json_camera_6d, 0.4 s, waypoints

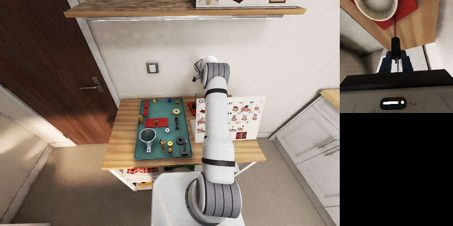R 321 -159 942, 54 65 53, 28 -74 62, 20. Base. Head -2 50. Camera 1638, 0 -65 -76
{"arm": {"position": [0.321, -0.159, 0.942], "rotation": [-0.795, 0.187, 0.577, 0.277, -0.735, 0.619], "gripper": 0.020}, "base": [0.000, 0.000, 0.000], "head": [-0.037, 0.867]}

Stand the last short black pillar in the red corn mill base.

{"arm": {"position": [0.321, -0.119, 0.989], "rotation": [-0.795, 0.186, 0.577, 0.277, -0.735, 0.619], "gripper": 0.000}, "base": [0.000, 0.000, 0.000], "head": [-0.038, 0.867]}
